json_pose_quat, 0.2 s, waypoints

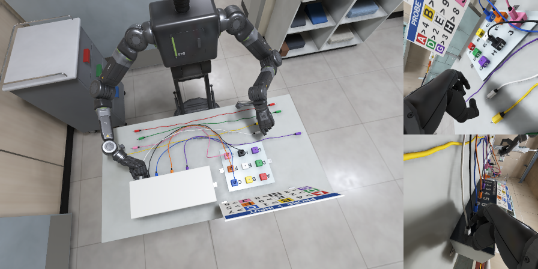R 572 -381 47, 84 0 -54, 0 100 0, 13, tips 15 27 124, 15 67 126, 6 44 74, -10 40 66, -21 39 60. L 440 318 80, 2 32 -95, -100 4 -1, 14, tips 17 -26 106, 17 -67 107, 6 -43 74, -10 -40 66, -21 -39 60. Base. Camera 770 -48 1003, -36 3 -93, 19 98 -5
{"right": {"position": [0.572, -0.381, 0.047], "rotation": [0.478, 0.002, 0.878, -0.002], "gripper": 0.013, "thumb": [0.015, 0.027, 0.124], "index": [0.015, 0.067, 0.126], "middle": [0.006, 0.044, 0.074], "ring": [-0.010, 0.040, 0.066], "little": [-0.021, 0.039, 0.060]}, "left": {"position": [0.440, 0.318, 0.080], "rotation": [0.119, -0.685, 0.710, 0.111], "gripper": 0.014, "thumb": [0.017, -0.026, 0.106], "index": [0.017, -0.067, 0.107], "middle": [0.006, -0.043, 0.074], "ring": [-0.010, -0.040, 0.066], "little": [-0.021, -0.039, 0.060]}, "base": [0.000, 0.000, 0.000]}

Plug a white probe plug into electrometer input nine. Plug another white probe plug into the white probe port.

{"right": {"rotation": [0.477, 0.002, 0.879, -0.002], "thumb": [0.015, 0.028, 0.125], "index": [0.014, 0.067, 0.126], "ring": [-0.010, 0.040, 0.065]}, "left": {"position": [0.440, 0.319, 0.080], "rotation": [0.118, -0.685, 0.710, 0.112], "index": [0.017, -0.067, 0.108], "middle": [0.006, -0.044, 0.074], "little": [-0.022, -0.039, 0.059]}}
